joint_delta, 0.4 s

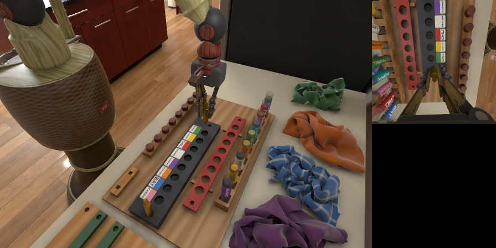R joints 1 27 30 84 0 39 -79, 635 -6 110, -2 -1 -100, -98 20 2, 16. Torso joints 252. Camera 759 -543 595, -25 67 -70, 95 31 -4

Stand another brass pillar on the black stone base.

R488525499478506495507493
